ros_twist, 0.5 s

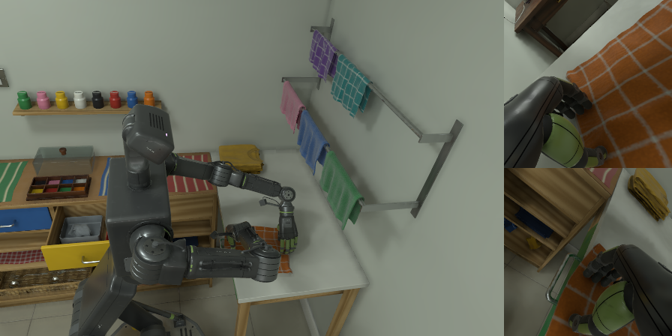R 353 140 185, 1 2 -100, 6 100 2, 55, tips 15 12 125, 21 81 126, 4 82 126, -12 82 122, -28 84 110. L 564 104 182, 0 -1 -100, 13 99 -1, 56, tips 15 -11 124, 21 -82 125, 4 -82 125, -13 -82 122, -27 -84 110. Base. Camera 68 -857 1383, 25 76 -60, 96 -25 10

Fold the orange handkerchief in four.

right_twist: {linear: {x: 0.000, y: 0.000, z: -0.006}, angular: {x: 0.00, y: 0.00, z: 0.00}}
right_gripper: {position: 0.054}
right_thumb: {thumb_x: 0.002, thumb_y: 0.004, thumb_z: 0.000}
right_index: {index_x: 0.000, index_y: 0.000, index_z: 0.000}
right_middle: {middle_x: 0.000, middle_y: 0.000, middle_z: 0.000}
right_ring: {ring_x: 0.000, ring_y: 0.000, ring_z: 0.000}
right_little: {little_x: 0.000, little_y: 0.000, little_z: 0.000}
left_twist: {linear: {x: -0.001, y: 0.001, z: 0.000}, angular: {x: 0.00, y: 0.00, z: 0.00}}
left_gripper: {position: 0.055}
left_thumb: {thumb_x: 0.000, thumb_y: -0.002, thumb_z: 0.002}
left_index: {index_x: 0.000, index_y: 0.000, index_z: 0.000}
left_middle: {middle_x: 0.000, middle_y: -0.003, middle_z: 0.001}
left_ring: {ring_x: 0.000, ring_y: 0.000, ring_z: 0.000}
left_little: {little_x: 0.000, little_y: 0.000, little_z: 0.000}
cmd_vel: {linear: {x: 0.000, y: 0.000}, angular: {z: 0.000}}
